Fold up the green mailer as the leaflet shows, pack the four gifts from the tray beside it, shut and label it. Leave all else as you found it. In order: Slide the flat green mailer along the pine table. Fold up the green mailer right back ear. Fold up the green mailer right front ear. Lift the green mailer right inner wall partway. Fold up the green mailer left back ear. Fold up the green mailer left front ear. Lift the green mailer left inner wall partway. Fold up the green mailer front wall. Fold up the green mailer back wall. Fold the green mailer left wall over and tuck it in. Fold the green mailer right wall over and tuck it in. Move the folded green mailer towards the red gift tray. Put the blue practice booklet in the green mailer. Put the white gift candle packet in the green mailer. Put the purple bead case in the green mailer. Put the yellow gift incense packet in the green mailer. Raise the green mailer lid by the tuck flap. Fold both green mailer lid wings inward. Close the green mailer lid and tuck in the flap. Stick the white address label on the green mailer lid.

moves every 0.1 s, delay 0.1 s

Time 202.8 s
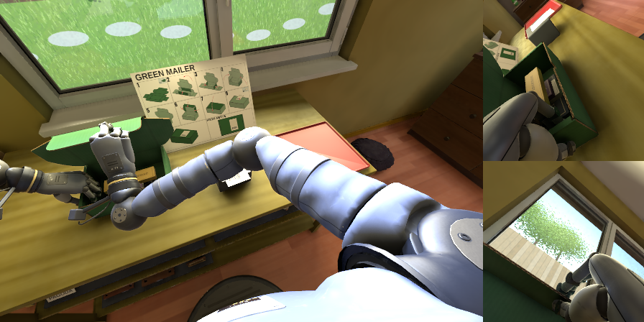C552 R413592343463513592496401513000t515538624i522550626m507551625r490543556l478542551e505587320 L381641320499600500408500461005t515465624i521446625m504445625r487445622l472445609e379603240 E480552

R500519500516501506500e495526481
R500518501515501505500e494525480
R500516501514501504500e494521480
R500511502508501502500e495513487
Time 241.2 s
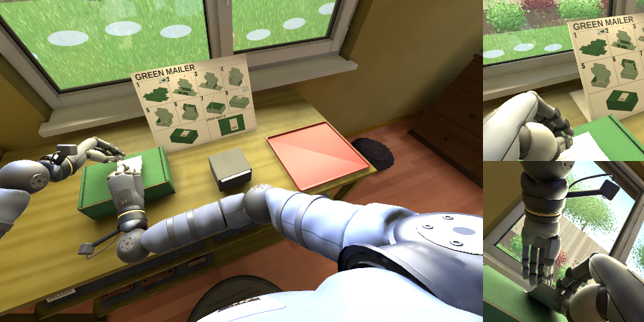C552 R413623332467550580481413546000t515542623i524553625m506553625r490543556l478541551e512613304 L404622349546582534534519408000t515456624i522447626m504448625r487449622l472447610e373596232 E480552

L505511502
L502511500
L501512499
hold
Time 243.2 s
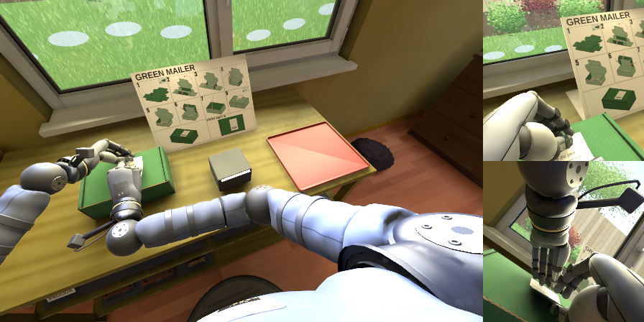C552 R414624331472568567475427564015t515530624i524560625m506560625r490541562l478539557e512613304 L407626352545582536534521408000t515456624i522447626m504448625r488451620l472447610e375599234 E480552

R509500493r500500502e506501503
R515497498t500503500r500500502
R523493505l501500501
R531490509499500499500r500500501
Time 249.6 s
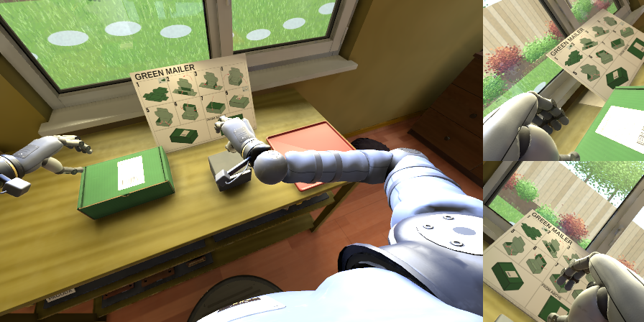C552 R487608357468577556462436567040t515519625i524574625m506574625r490540566l479539560e593593317 L383611338512591540478542412040t515481625i521426626m504426625r487425622l473423609e364580219 E480552

R502500502500500500500 L497499501501501502500
L500500500
L500500500500500500500
hold
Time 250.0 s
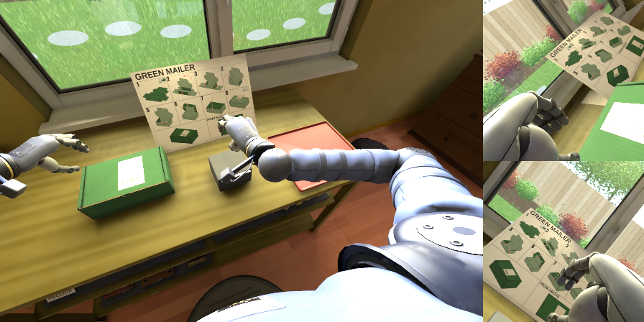C552 R487608358468577556462436567040t515519625i524574625m506574625r490540566l479539560e594593317 L383611338511591541476542412040t515481625i521426626m504426625r487425622l473423609e365580219 E480552

hold
hold
hold
R501500499
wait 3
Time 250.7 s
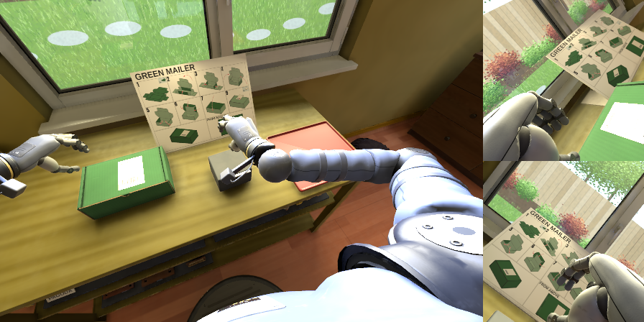C552 R488608358468577556462436567040t515519625i524574625m506574625r490540566l479539560e594593316 L383611338511591541476542412040t515481625i521426626m504426625r487425622l473423609e365580219 E480552

hold
hold
hold
hold
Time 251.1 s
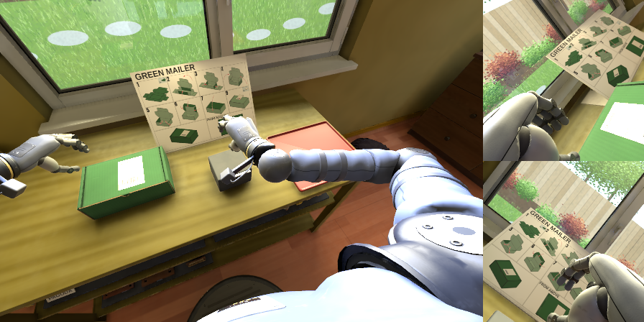C552 R488608357468577556462436567040t515519625i524574625m506574625r490540566l479539560e594593316 L383611338511591541476542412040t515481625i521426626m504426625r487425622l473423609e365580219 E480552

hold
hold
hold
hold
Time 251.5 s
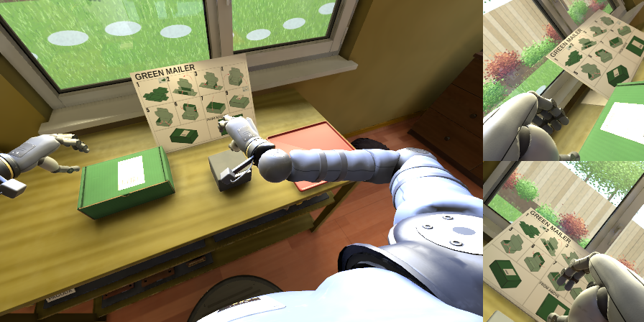C552 R488608357468577556462436567040t515519625i524574625m506574625r490540566l479539560e594593316 L383611338511591541476542412040t515481625i521426626m504426625r487425622l473423609e365580219 E480552

done
